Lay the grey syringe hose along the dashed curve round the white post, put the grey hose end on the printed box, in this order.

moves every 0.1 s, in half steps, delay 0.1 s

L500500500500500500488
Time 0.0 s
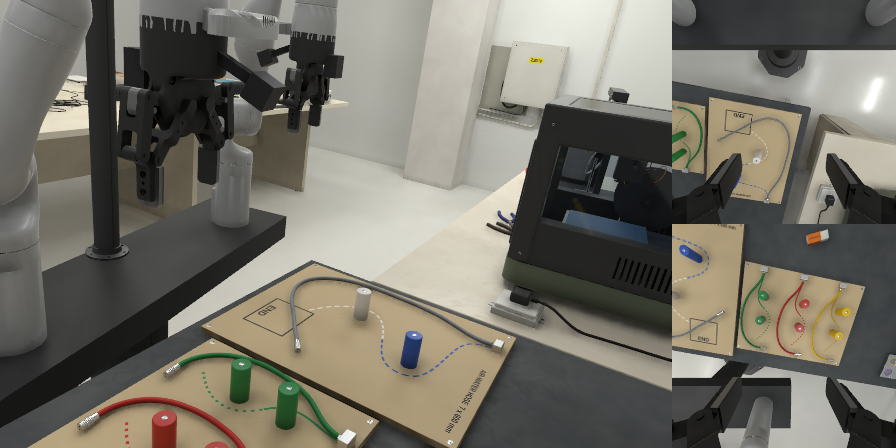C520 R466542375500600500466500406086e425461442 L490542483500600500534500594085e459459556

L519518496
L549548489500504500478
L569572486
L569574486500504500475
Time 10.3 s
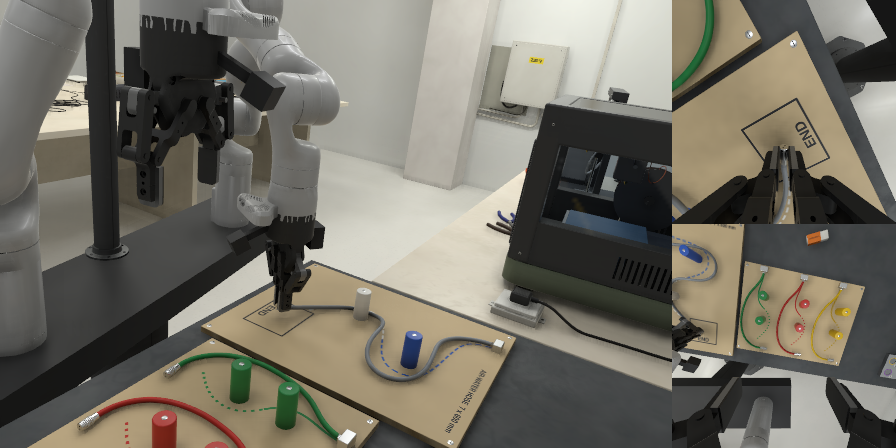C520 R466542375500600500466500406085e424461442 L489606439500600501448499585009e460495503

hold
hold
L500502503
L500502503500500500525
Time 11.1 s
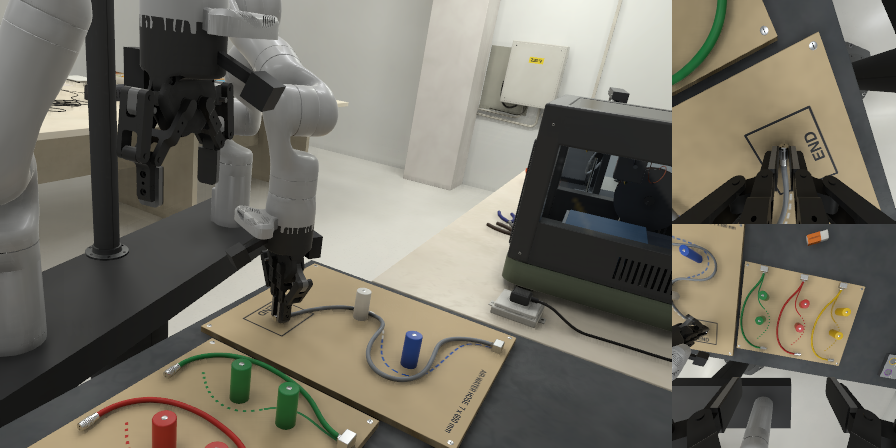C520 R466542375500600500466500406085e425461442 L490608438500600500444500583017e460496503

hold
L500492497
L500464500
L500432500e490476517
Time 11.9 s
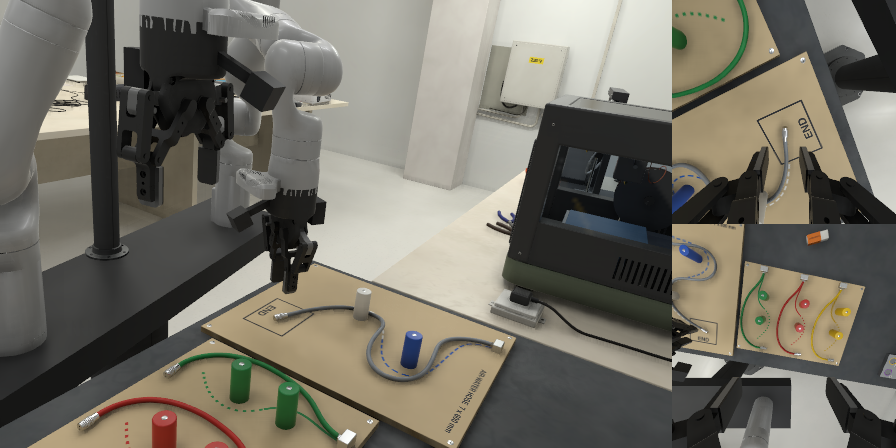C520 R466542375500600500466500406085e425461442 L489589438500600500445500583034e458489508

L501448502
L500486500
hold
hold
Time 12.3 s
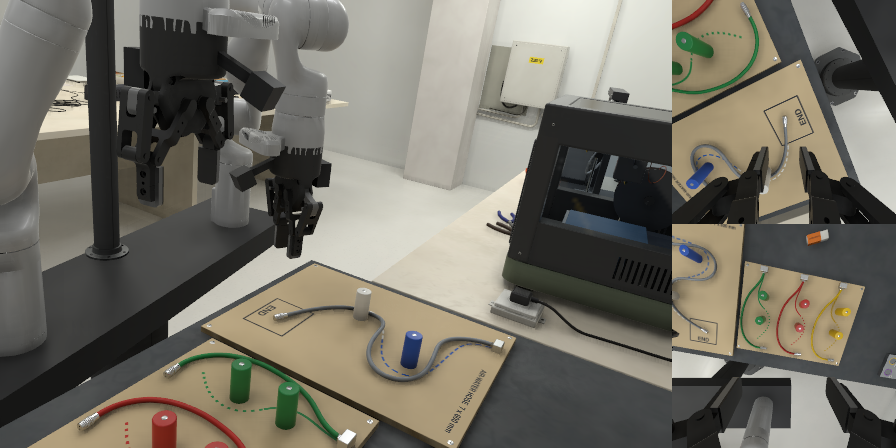C520 R466542375500600500466500406085e425461442 L490579438500600500444500583034e459488509

hold
hold
hold
hold
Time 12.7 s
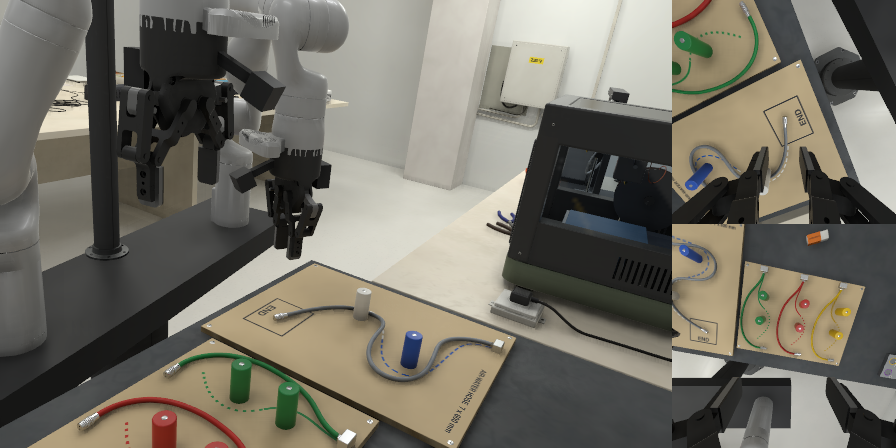C520 R466542375500600500466500406085e425461442 L490579438500600500444500583034e459488509

L500500500
hold
hold
hold
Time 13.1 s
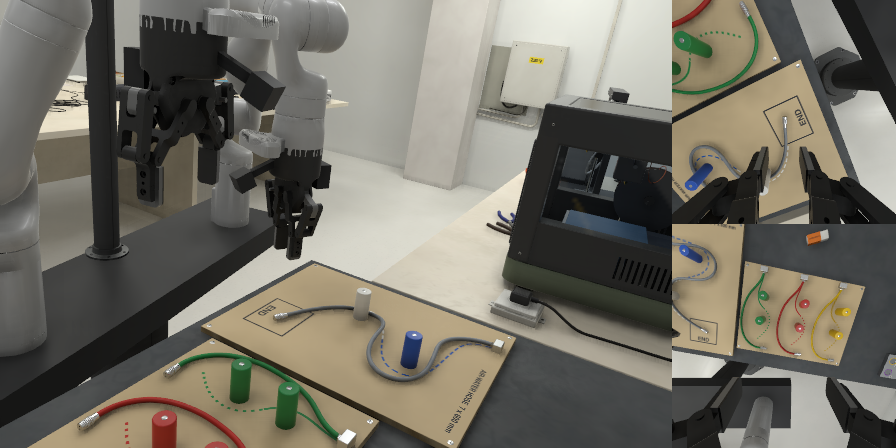C520 R466542375500600500466500406085e425461442 L490579438500600500444500583034e459488509

hold
hold
hold
hold
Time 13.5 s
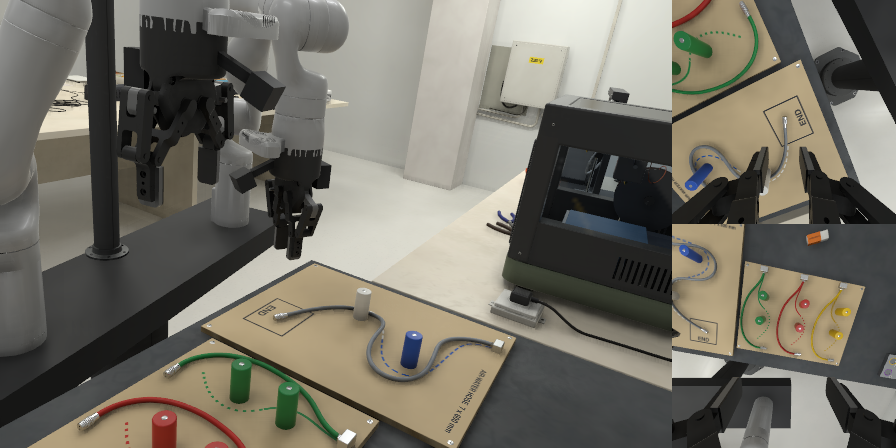C520 R466542375500600500466500406085e425461442 L490579438500600500444500583034e459488509

done
